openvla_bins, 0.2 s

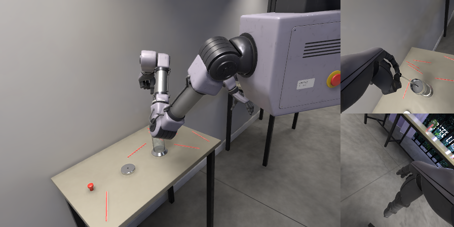R 458 -22 1376, 5 87 50, 93 14 -35, 96, tips 15 -12 123, 26 105 124, 5 106 125, -16 106 122, -40 102 103. L -96 -102 1120, 9 91 40, 29 36 -89, 0, tips 15 -37 108, 21 -53 109, 5 -45 63, -12 -43 56, -28 -39 51. Base. Camera 763, -8 -89 -45

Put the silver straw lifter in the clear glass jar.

128 128 128 128 128 128 255 128 128 128 128 128 128 128 128 128 128 128 128 128 128 128 128 132 130 128 128 128 0 128 128 128 128 128 128 128 128 128 128 128 128 128 128 128 128 128 128
